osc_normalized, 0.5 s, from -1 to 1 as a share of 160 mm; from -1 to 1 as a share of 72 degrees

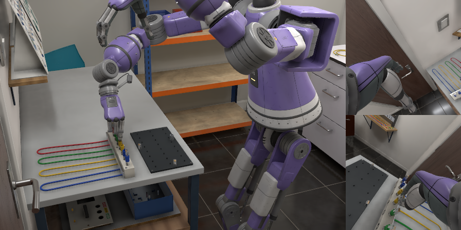R 520 -49 87, 0 0 -100, 7 100 0, 0, tips 15 36 124, 16 58 125, 7 45 63, -10 43 56. L 536 209 497, 0 0 -100, -100 0 0, 96, tips 15 12 123, 21 -106 124, 4 -106 125, -13 -107 122. Base. Camera 765 1157 773, -31 -84 -45, -94 35 -1

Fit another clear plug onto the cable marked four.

[0.001, 0.000, 0.003, 0.000, 0.000, 0.000, 0.92, -0.003, -0.031, 0.005, -0.003, 0.025, 0.006, 0.000, 0.000, 0.000, 0.000, 0.000, 0.000, 0.000, 0.000, 0.000, 0.000, 0.000, 0.000, -1.00, 0.000, 0.000, 0.000, 0.000, 0.000, 0.000, 0.000, 0.000, 0.000, 0.000, 0.000, 0.000, 0.000, 0.000, 0.000]
